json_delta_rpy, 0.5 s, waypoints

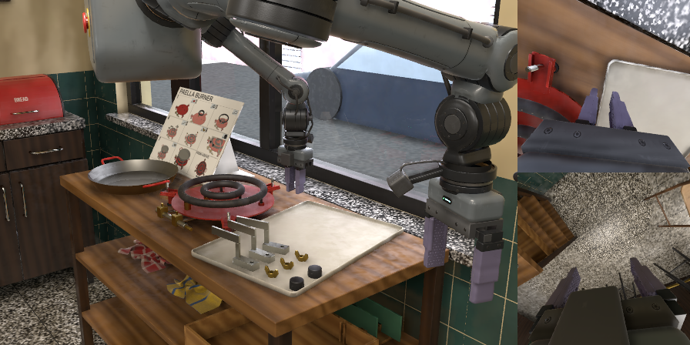R 336 -519 1117, 0 0 -100, 0 -100 0, 94. L 465 426 918, 0 0 -100, 51 -86 0, 24. Base. Camera -124 -1126 1484, 28 91 -30, 95 -30 -1

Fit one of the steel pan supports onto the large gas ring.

{"right": {"position": {"x": 0.1, "y": 0.2, "z": 0.2}}, "left": {"position": {"x": 0.9, "y": -0.8, "z": -50.5}}}
